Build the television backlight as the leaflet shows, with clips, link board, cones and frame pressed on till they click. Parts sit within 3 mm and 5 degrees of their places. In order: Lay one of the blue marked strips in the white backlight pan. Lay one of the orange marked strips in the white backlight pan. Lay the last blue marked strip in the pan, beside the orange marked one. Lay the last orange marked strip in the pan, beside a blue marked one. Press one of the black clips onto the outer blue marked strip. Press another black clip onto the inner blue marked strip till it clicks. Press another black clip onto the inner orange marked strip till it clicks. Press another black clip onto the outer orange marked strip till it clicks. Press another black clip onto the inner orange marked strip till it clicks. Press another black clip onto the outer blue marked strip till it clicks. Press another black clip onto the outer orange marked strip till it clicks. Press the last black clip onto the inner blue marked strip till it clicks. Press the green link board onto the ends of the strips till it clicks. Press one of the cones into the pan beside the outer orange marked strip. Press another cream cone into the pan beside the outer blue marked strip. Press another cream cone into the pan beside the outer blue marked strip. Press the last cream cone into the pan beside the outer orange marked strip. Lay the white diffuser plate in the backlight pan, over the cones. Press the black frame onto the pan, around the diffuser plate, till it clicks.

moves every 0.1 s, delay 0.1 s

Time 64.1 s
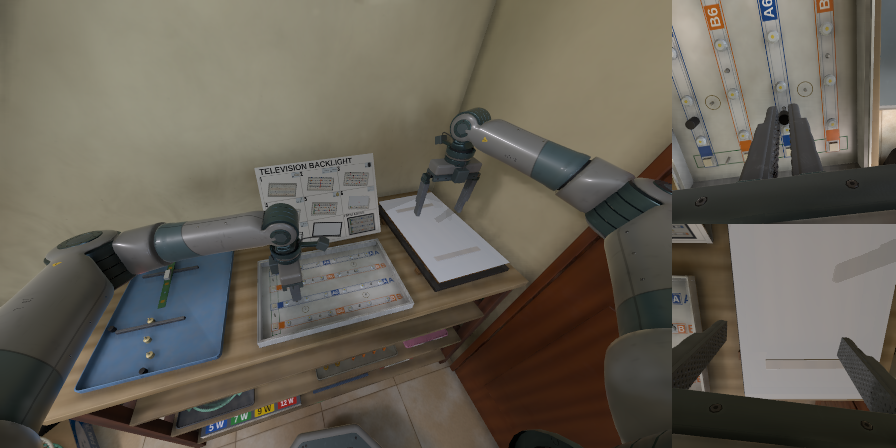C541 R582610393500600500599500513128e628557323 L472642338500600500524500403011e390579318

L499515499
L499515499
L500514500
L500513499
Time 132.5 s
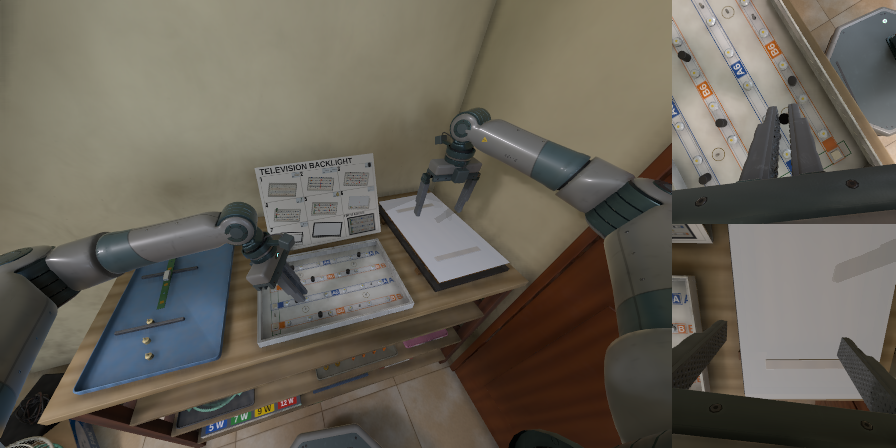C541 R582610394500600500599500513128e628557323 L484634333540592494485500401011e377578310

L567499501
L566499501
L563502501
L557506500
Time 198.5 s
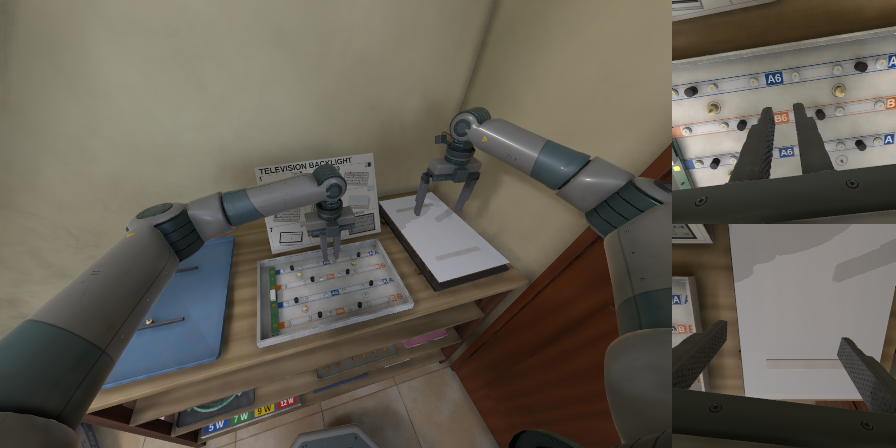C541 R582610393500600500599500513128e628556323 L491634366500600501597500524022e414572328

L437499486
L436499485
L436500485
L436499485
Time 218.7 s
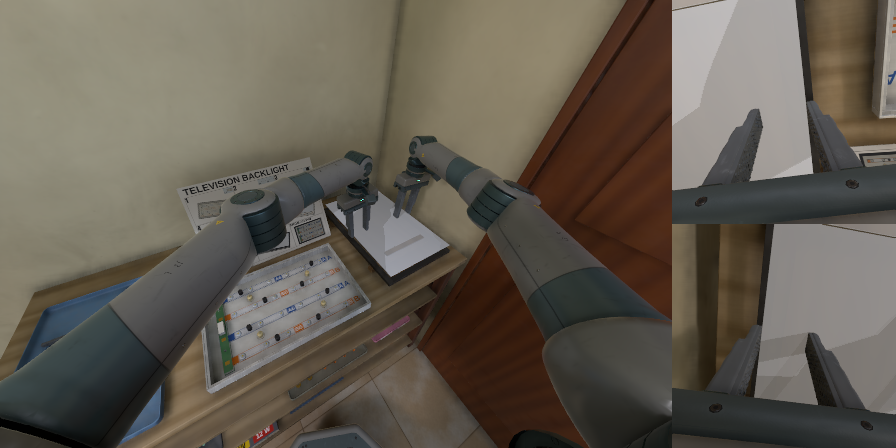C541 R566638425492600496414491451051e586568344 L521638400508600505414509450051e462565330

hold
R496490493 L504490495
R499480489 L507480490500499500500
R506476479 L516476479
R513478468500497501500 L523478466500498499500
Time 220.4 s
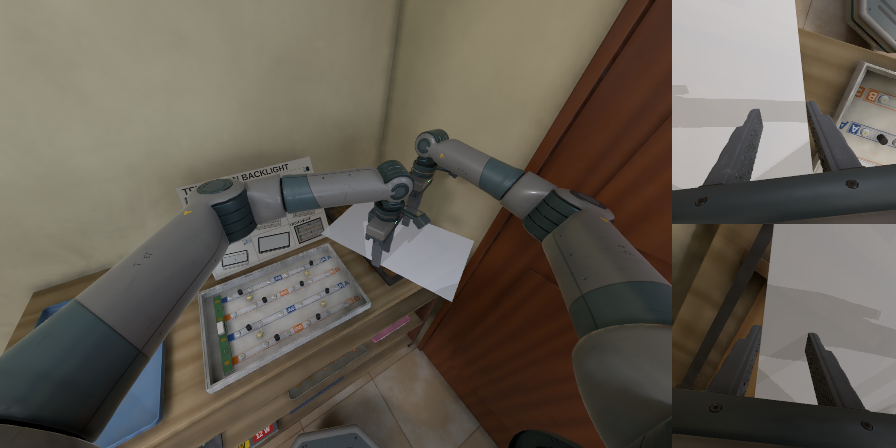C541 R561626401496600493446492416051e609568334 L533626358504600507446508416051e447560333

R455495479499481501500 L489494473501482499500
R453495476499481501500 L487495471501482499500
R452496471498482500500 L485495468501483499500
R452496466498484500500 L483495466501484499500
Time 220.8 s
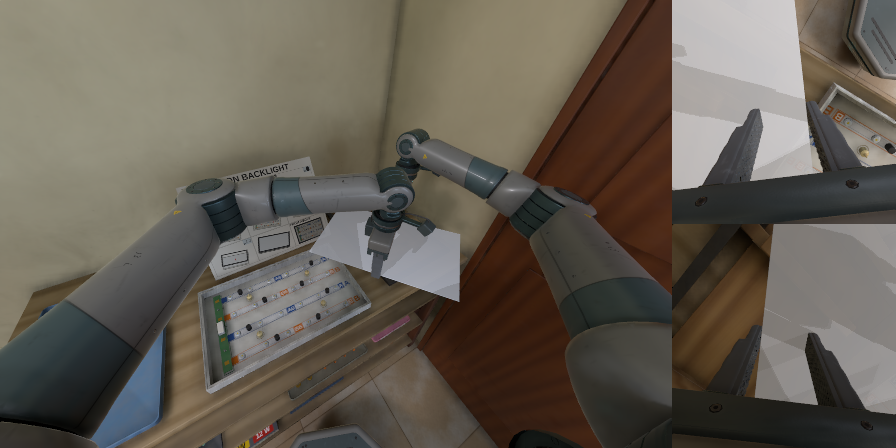C541 R549625397497600493463493408051e605568336 L529625349503600508463508407051e443561333

R455497460498486501500 L482496463501486499500
R457497456498488501500e490500504 L481496461501488500500
R461499453498490501500e492496504 L480497459501491500500
R463499452498491501500e492496504 L479498459501492500500
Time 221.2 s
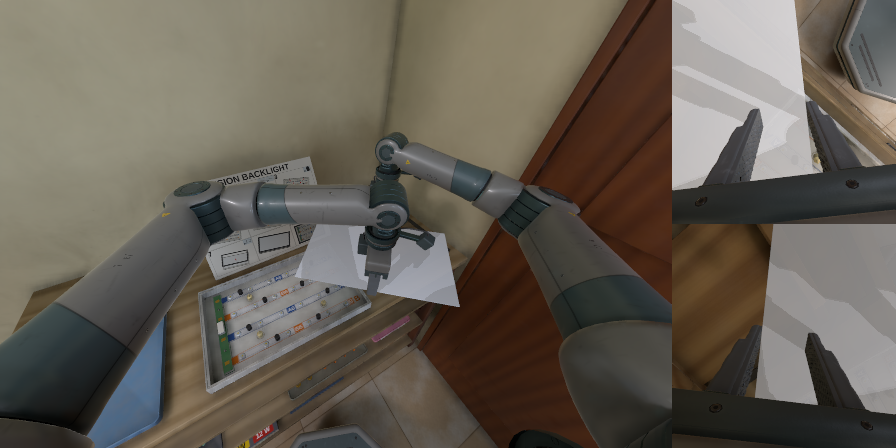C541 R532624384499600493481493402051e600568339 L522625333502600508481508402051e436563333

R463501452498493501500 L477499460501493500500
R461502454498493500500 L475500462501493500500
R454503461498491500500 L471501469501491500500
R447504468498489500500 L467503477501489500500
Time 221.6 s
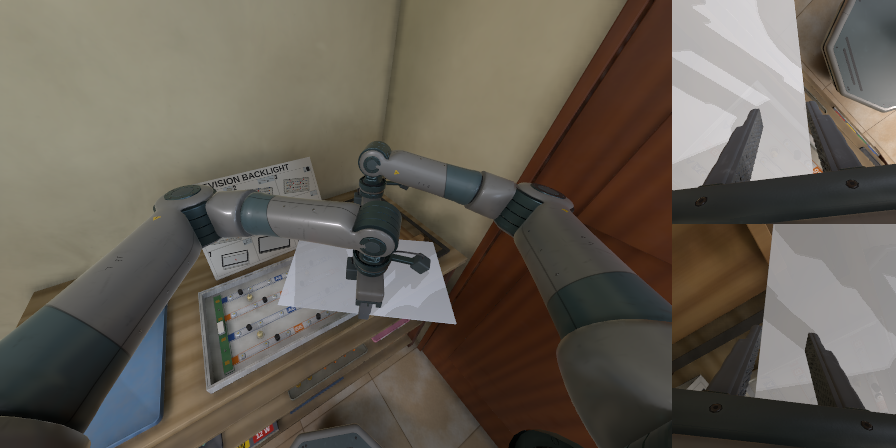C541 R520625370500600493490493401051e595569341 L514625319501600508490508401051e431565332

R440505480498486500500 L465504489501487500500
R437506489498484500500 L464504499501485500500
R434505496498483500500 L464504508501483500500
R434505499498482500500 L464505512501482500500
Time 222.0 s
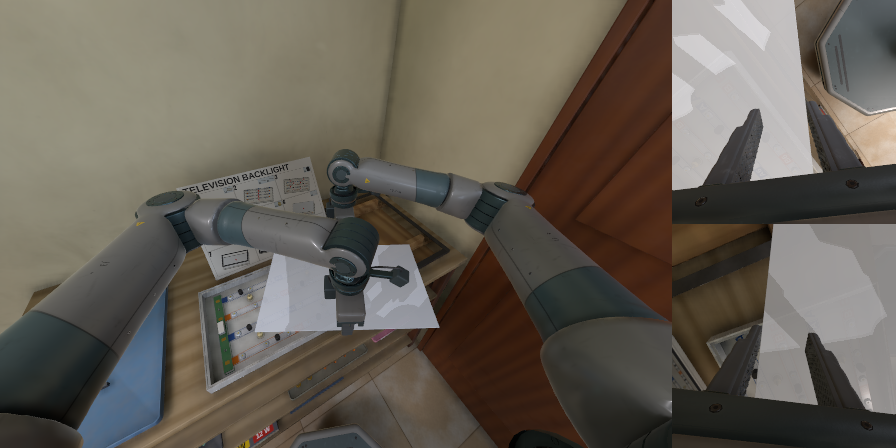C541 R500627365501600492506492400051e577570346 L503627314500600508506508401051e420567331

R433505499498482500500 L464505514501482501500
R434506498499482500500 L464506514501482501500
R435507494499482500500 L463506512501483501500
R437507490499483500500 L462507509502483501500
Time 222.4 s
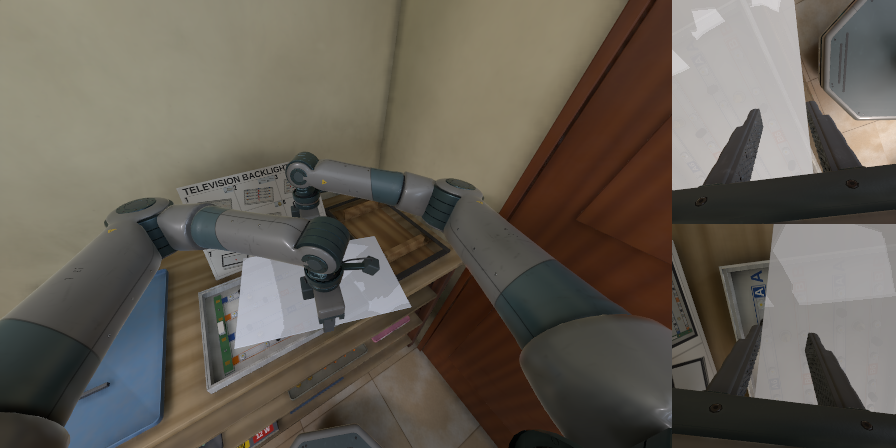C541 R477629367503600492527492404051e553569347 L491629317498600507527508404051e408569327

R441508483499485500500 L462508502502485501500
R447510478499487500500 L464510496502487501500
R458513476499490500500 L471513493501491501500
R470516478499493500500 L478515493501493501500
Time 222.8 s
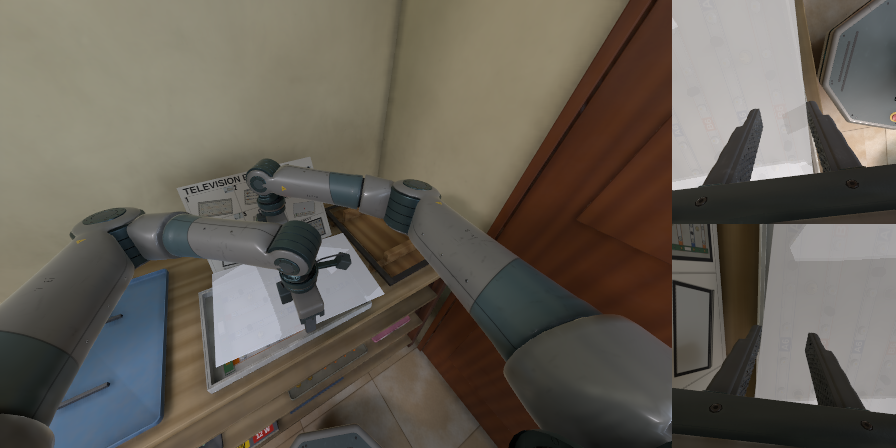C541 R459632364504600493542492410051e538569346 L480632317497600507542508410051e400571324

R484519484 L486518496
R493519489 L492519499
R499514493 L496513502
R501506494
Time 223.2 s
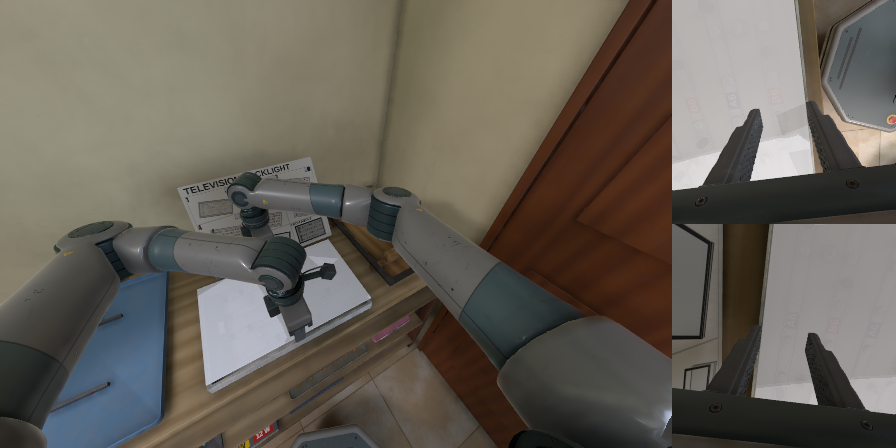C541 R451639360504600494547492412051e531572343 L475639315497600507547508412051e394576320

hold
hold
R503500495 L499499504
R504501496 L500500505
L500500505502500501500
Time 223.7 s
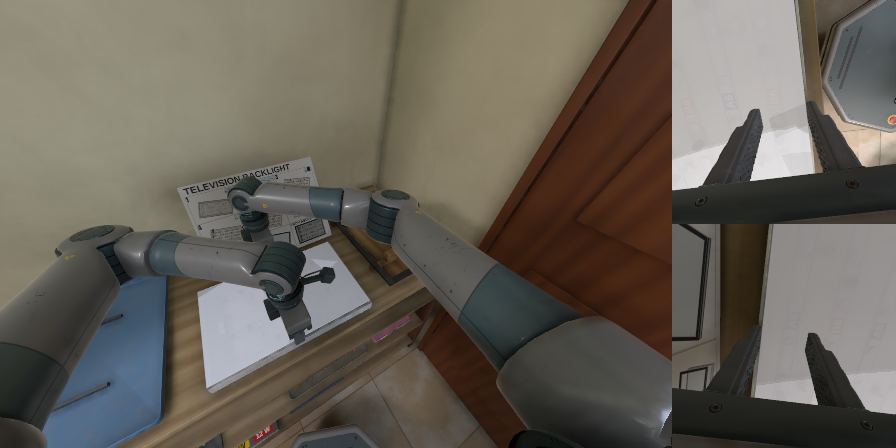C541 R450641360504600493547492412051e530573343 L474640314496600507547508412051e394577320

hold
hold
hold
R503500496 L498499504
R503502496499501500500 L498500504501501500500
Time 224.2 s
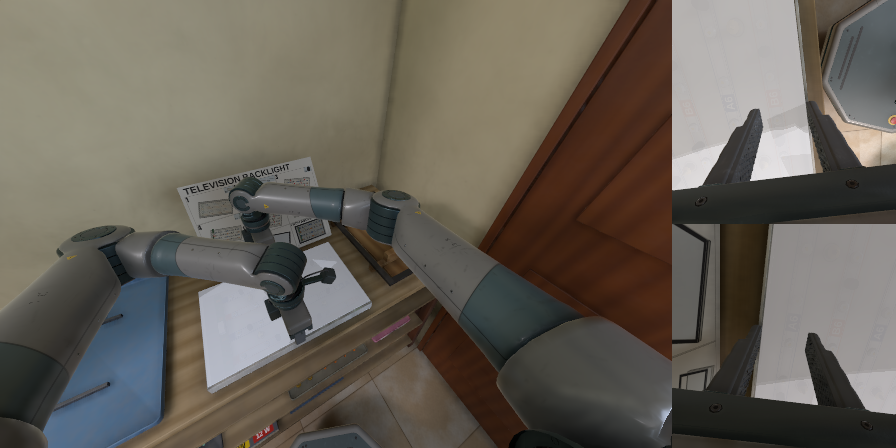C541 R451641360504600493547492412051e531574343 L475641315496600507547508412051e394578320

R502502497501501501500 L498501504499501499500
R501502496503500502500 L499501503497500498500
R500502497504500502500 L499501501496499498500
R499502497504500502500 L500501499496500498500
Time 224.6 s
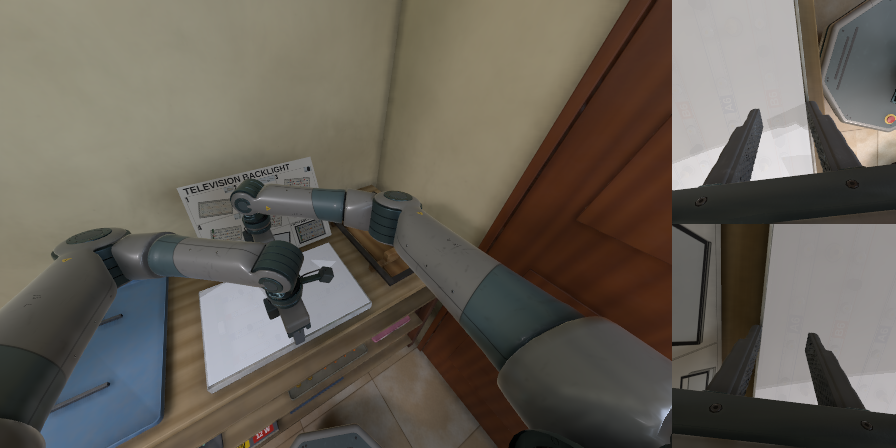C541 R450642360502600496547496412051e532574343 L474642315498600504547504412051e392578319

R499501501504500502500 L501500496497500498500
R498500503 L503500495498500499500
R498499504 L503500495
R498499504 L504500494
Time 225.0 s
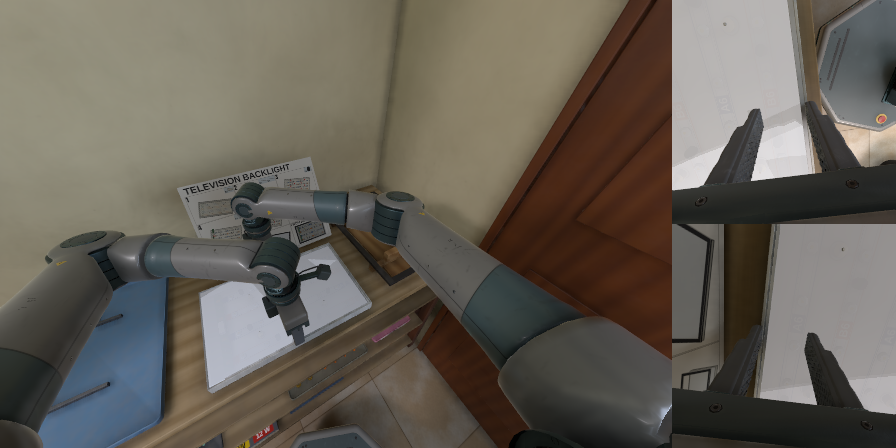C541 R450643361500600500547500412050e533575344 L475642314500600500547500412049e390579318

R499501503 L503502495
R500503502 L502503497
R502504501 L502503499
R503504502 L503503500
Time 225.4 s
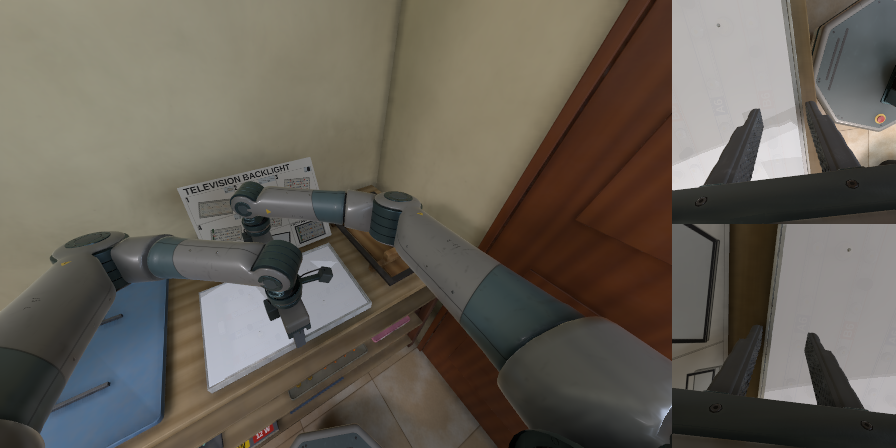C541 R449643362500600500547500412050e532575344 L475643313500600500547500412050e391580318

R504504502 L505503501
R505504503
L505503501
R504503502
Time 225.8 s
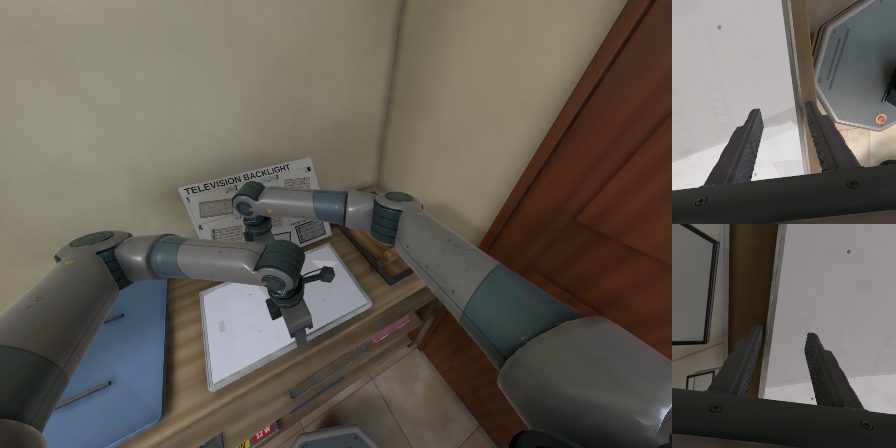C541 R450643363500600499547499412050e532575344 L476643314499600500547501412049e392580319

hold
hold
R502496500 L501495499
R503489500501500500480 L502488499499500500480
R504477501 L505475501
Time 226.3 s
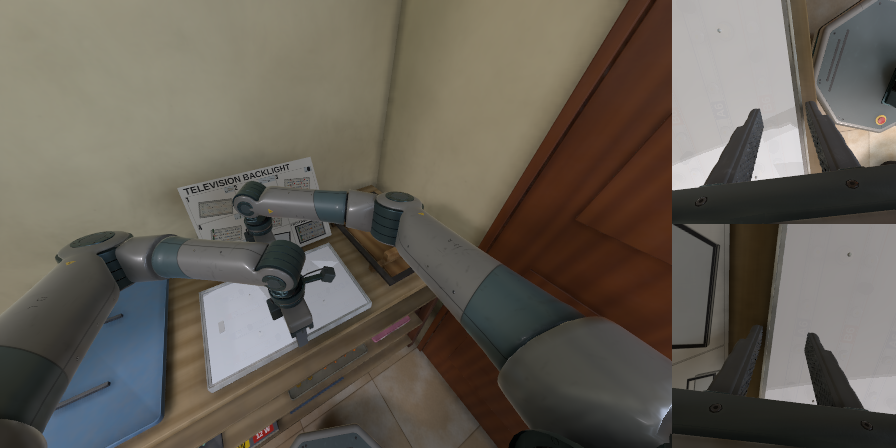C541 R450643363500600500547499412047e533574344 L476643313500600500547500412044e393579319

R509468502500501500500 L509467503500502500500
R522469510500507500500 L516470508500509500500
R537478518500514500500 L522480512500516500500
R549489526500518500500 L529490517500521500500
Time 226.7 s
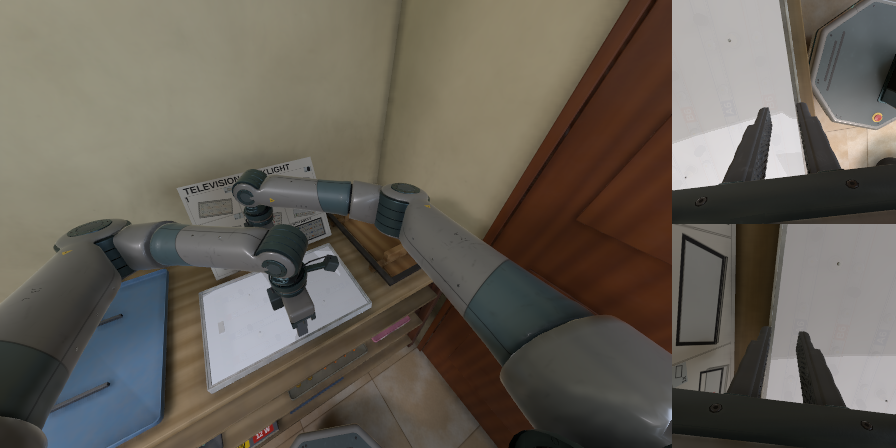C541 R453635364500600500545500411030e536570345 L479634315500600500544500410029e395574322

R554495529500520500500 L534495520500523500500
R556498529500520500500 L536498521501524500500
R556499529500520500500e544504502 L536499521501524500500
R556499529500520500500e543505500 L536499520501523500500
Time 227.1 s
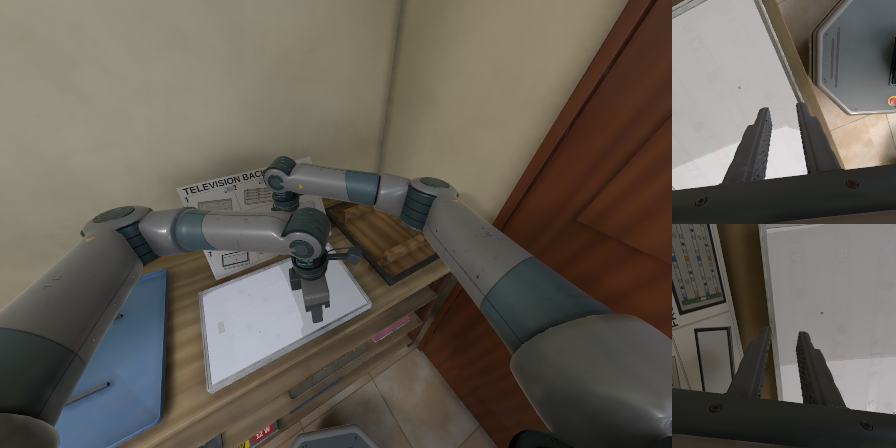C541 R471632374500600500523500403030e551568347 L489631321500600499518500402029e406571326

R556499529500520500500 L536499521500523499500
R556499530500520500500 L535499521500523499500
R556499530500520500500 L535499521501523499500
R555499530500521499500 L535499521501523500500
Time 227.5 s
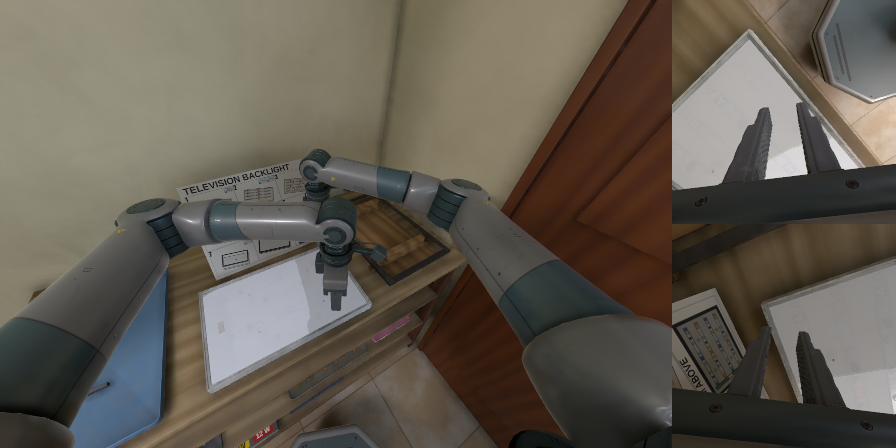C541 R493632386500600500495500400030e570569347 L503631330500600499486499401029e421569330

R555499529500520499500 L535499521501523500500
R555499529501520499500 L535499521501524499500e534492505
R556498529501520500500 L535498521501524499500
R555498529501520500500 L535498521501523499500
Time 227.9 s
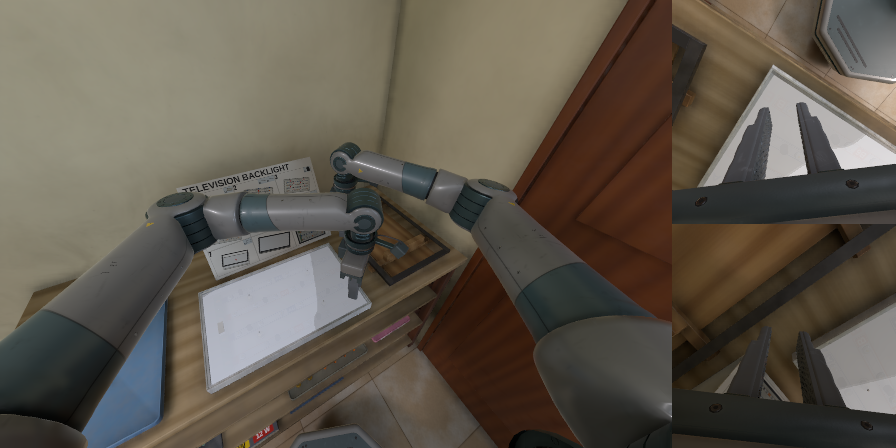C541 R512632396500600500471500404030e582569345 L516631337500600499458499409029e433566332

R555498529500520500500 L534498520501523500500
R554499529500520500500 L534499520501523499500
R555499529500520499500 L534499521501523499500
R555499529501520499500 L534499521501523499500
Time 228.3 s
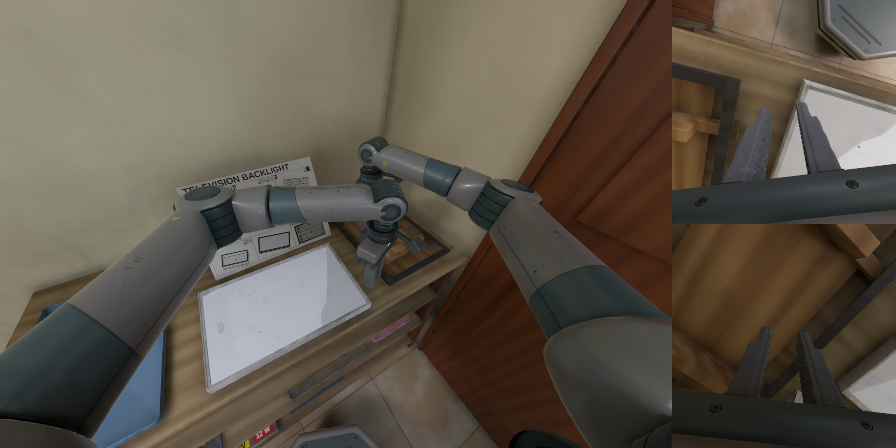C541 R532632407499600499448499414030e589567343 L528631345500600499435499424029e446564332

R555498529501520499500 L533498520501523500500
R555498529501520499500 L530498518501521500500
R555498529501520499500 L524498515501517499500
R554498529501520500500 L514499509501510499500
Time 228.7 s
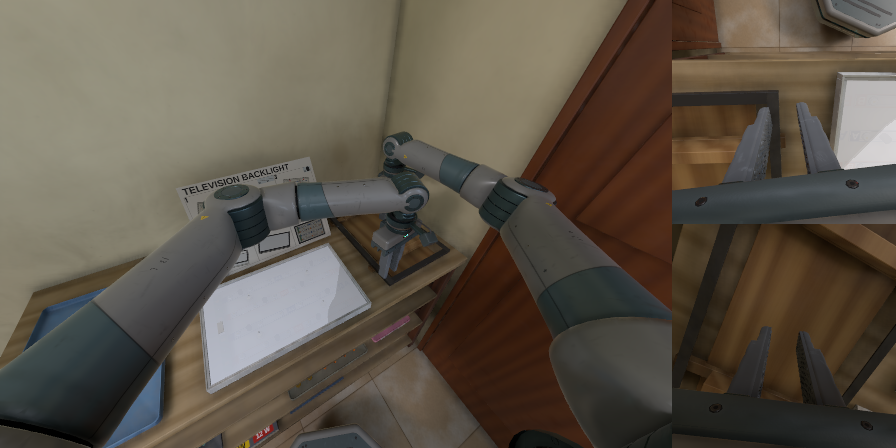C541 R552632417500600499429500430030e592565342 L540631352499600499417499445029e459563331

R551499528501519500500
R541505522501516499500
R529510515501511499500
R515509507
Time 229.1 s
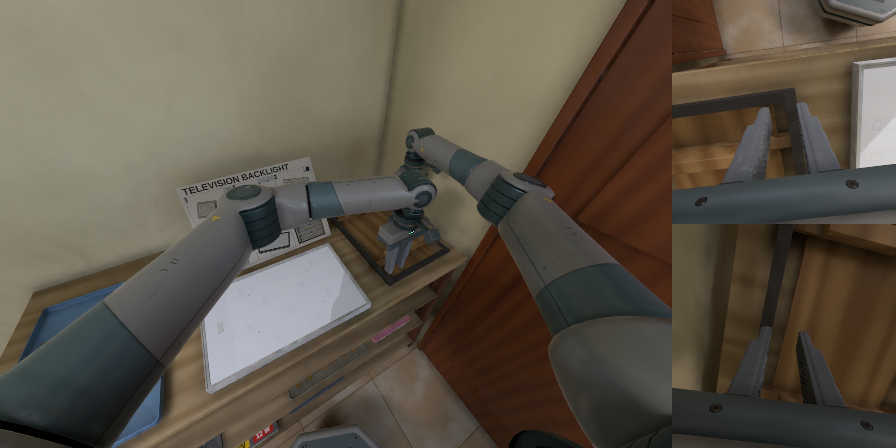C541 R567632426499600499416499446030e589564343 L542631354500600500413500450029e460563331

R506504502501502499500
hold
hold
hold
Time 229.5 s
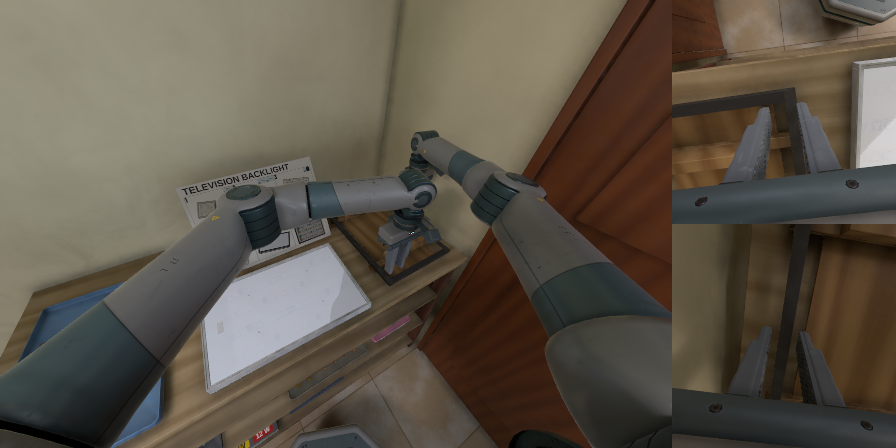C541 R571635428500600500414500450030e587564344 L542631354500600500414500450029e460563331

hold
L493501509
L485503521
L476505535
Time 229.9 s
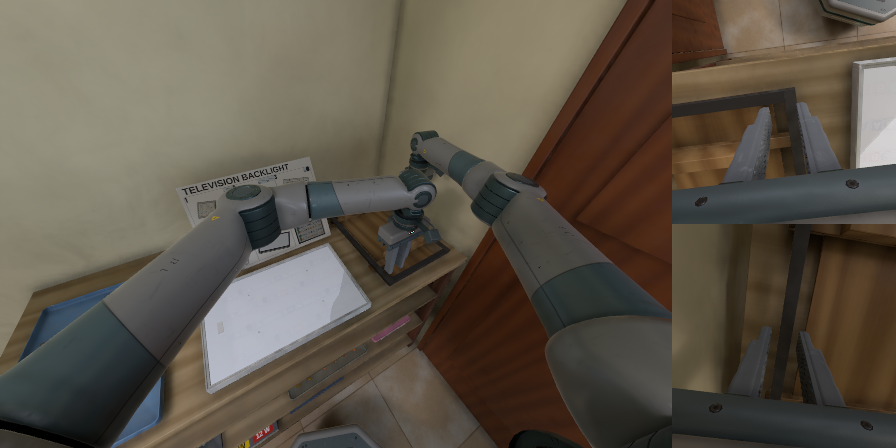C541 R571635429500600500414500450030e587564344 L541631356500600500414500450029e459563331

L471506542
L468507547e492500501
L467508548
L467508549
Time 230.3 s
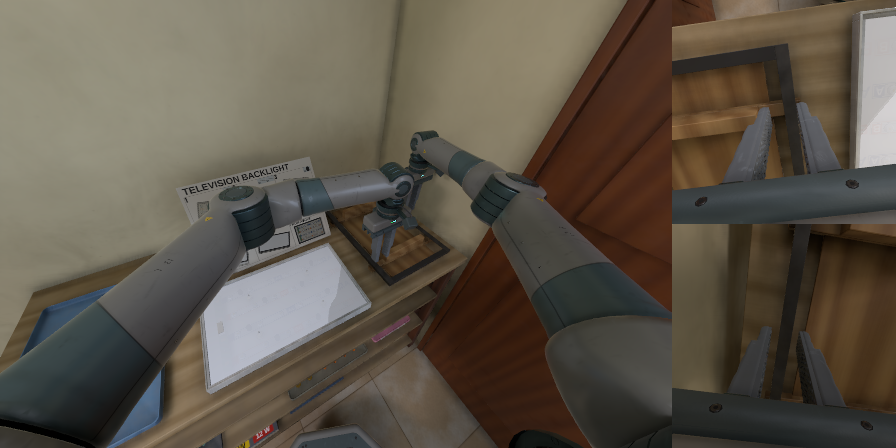C541 R571635428500600500414500450030e587564344 L532634371500600500414500450029e456563331

R500500497 L467508549
R499506498 L468507547
R498513498 L470507543
R497516498 L477510532
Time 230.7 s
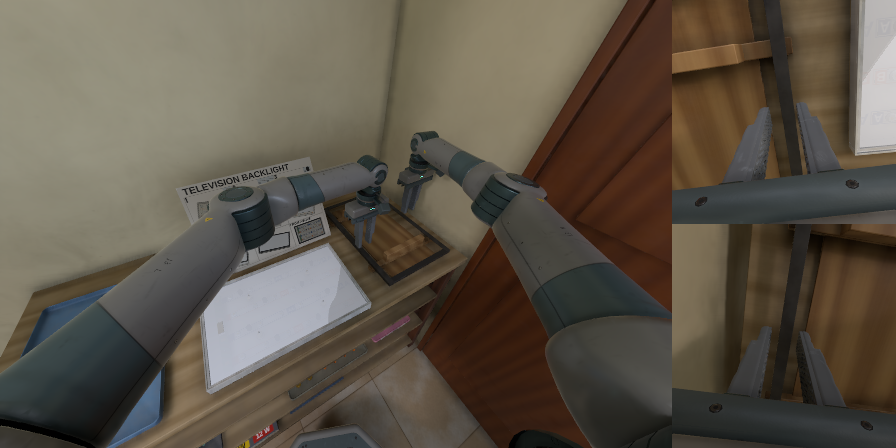C541 R572636428500600500414500450030e587565344 L521637388500600499414500450029e458564331

R497516498 L484513521
R498514497 L492515510
R499512497 L496514503
R500508497 L498509500
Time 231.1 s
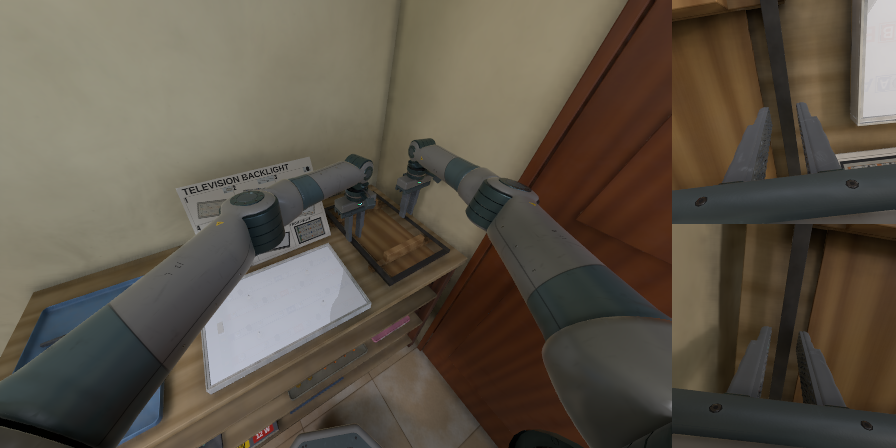C541 R571642428500600500414500450030e585568344 L516642396500600499414500450029e462567329

R499503498 L499504498
hold
hold
hold
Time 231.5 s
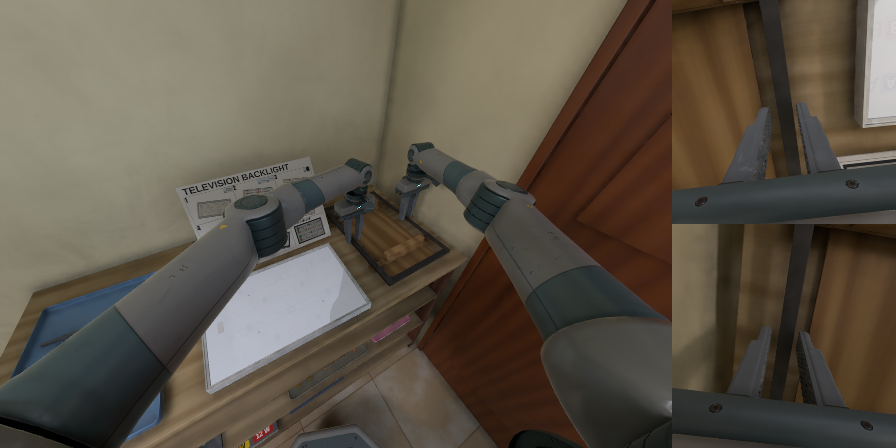C541 R571644429500600500414500450030e585569344 L516644396500600500414500450029e463568329

R499498497500500500470 L498499498500500500470
hold
hold
hold
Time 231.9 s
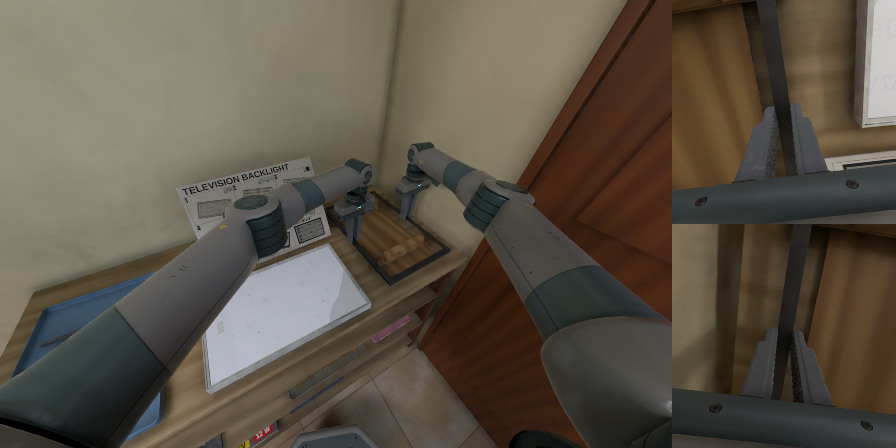C541 R571644429500600500413500450016e585569344 L515644396500600500413500450016e462568329

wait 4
R499498496 L499499497
hold
hold
L499499497
hold
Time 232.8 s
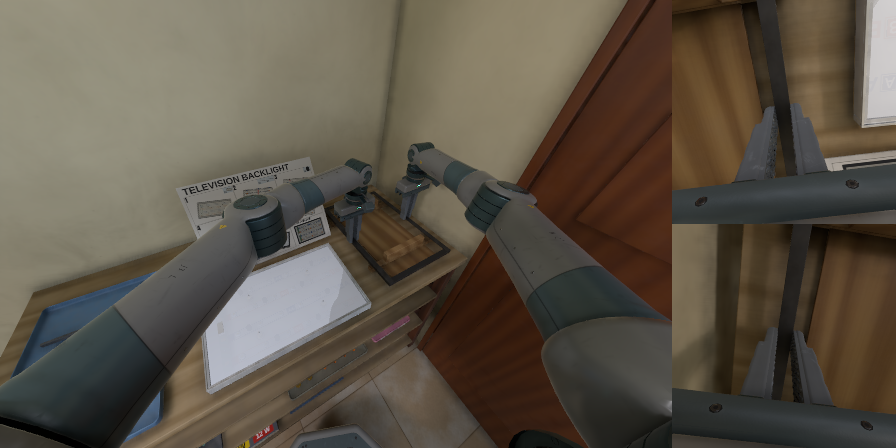C541 R571644428500600500413500450016e585569344 L515644396500600500413500450016e462568329

hold
R499488497 L499488498
R499477497 L499478498
R499467498 L499468498
R499465496 L500466496e499480502
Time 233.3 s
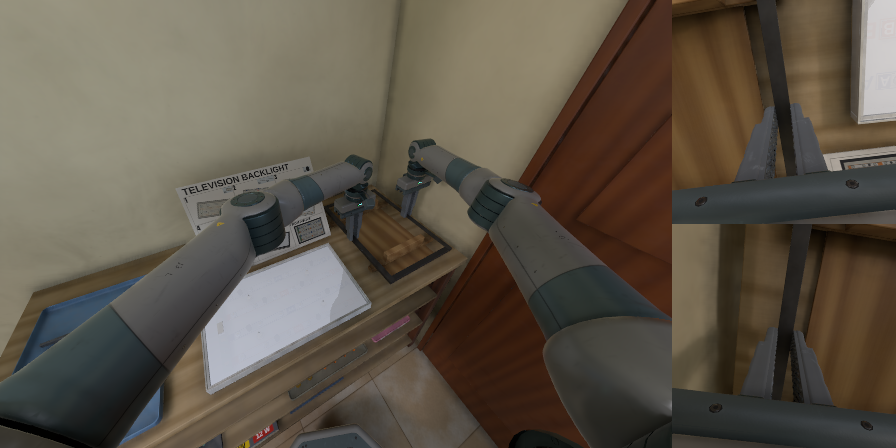C541 R571639428500600500414500450016e587566343 L516639396500600500413500450016e461565330

R503469489 L504469489
R509475480 L510475479
R516481469500499500500 L517481468
R519485462500498501500 L522485459500499499500
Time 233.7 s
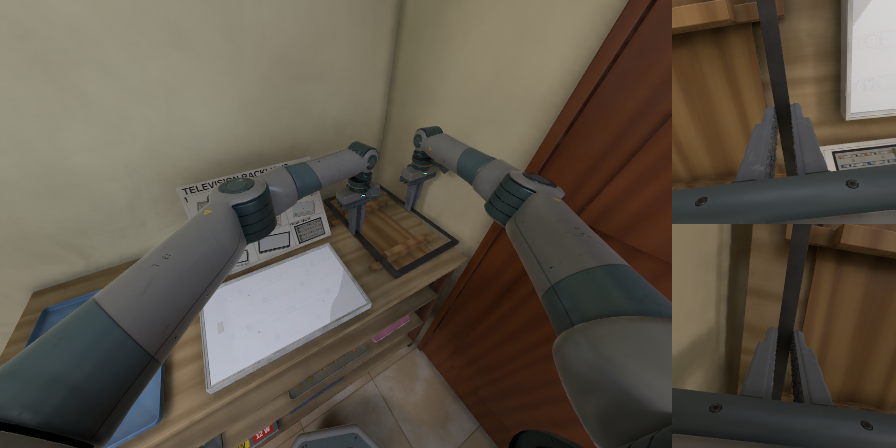C541 R574629423501600501414501449016e598563340 L519629390499600500414500449016e457559331

R518488460499495501500 L524488451500495499500
R513490462499491501500 L524489446500491499500
R503491471498487501500 L520491448499488499500e493499501
R494493480498484500500 L516492453499485499500
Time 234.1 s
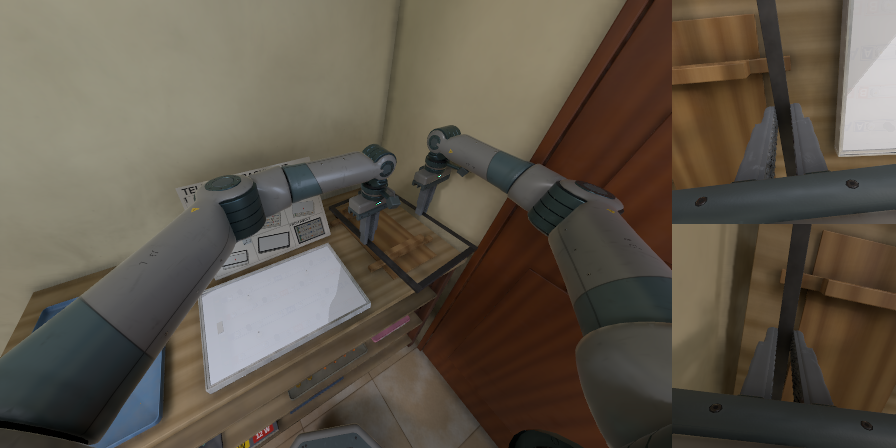C541 R579626411501600501419501442016e614563332 L527626373499600501419500442016e452559332

R485494488499483500500 L510493460499483499500
R479494493499482500500 L506495465500483499500
R475495495499483500500 L504495470500483499500
R472495497499482500500 L502495472500483500500
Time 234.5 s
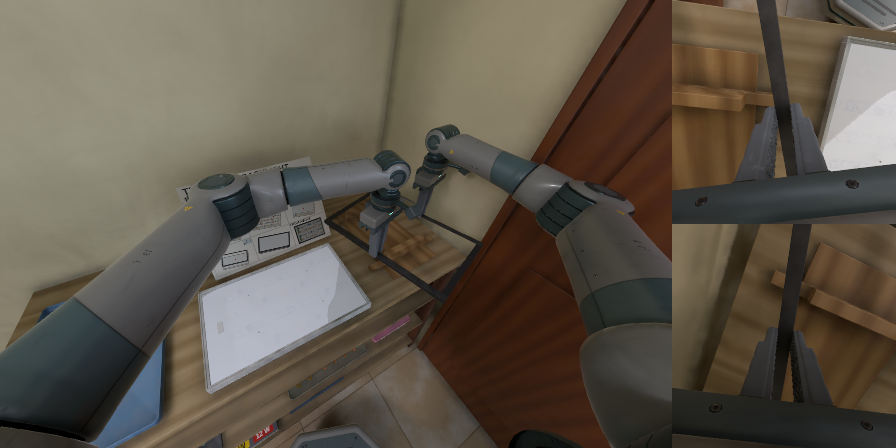C541 R573624408500600501433501426016e613563332 L530624360500600500433500426016e449559333

R468495496499482500500 L500495474500483500500
R465495496499482500500 L498496474500483500500
R462495493499482500500 L495496474500483500500
R459495490499483500500 L493496473500483500500
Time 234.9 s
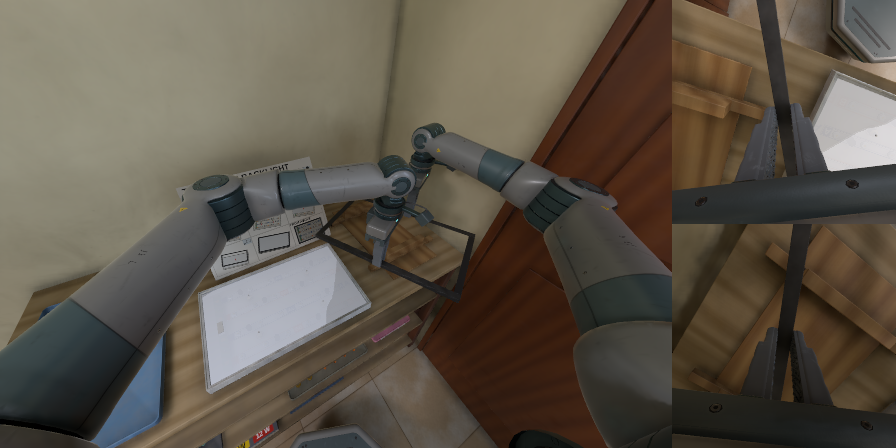C541 R561623407500600500451500413016e608562336 L530623351500600500451500413016e446559333

R456495485499483500500 L491497470500483500500e490499501
R453496480499483500500 L489497466500483500500e486501500
R452497473499485500500e484505507 L485497462500485501500e485502499
R453497467499486500500 L482497459499487501500e484503500
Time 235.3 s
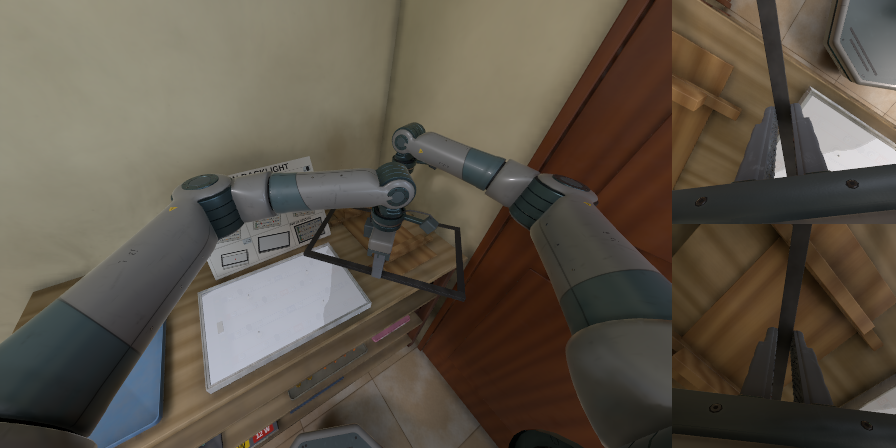C541 R546623401500600500470500405016e603563338 L526622340500600501470501405016e441560333

R456499463499489500500 L480499457499489501500
R458497461499491500500 L479499457499491500500
R461498460499492500500 L478499457499492500500
R462499459499493501500 L477500457499494500500
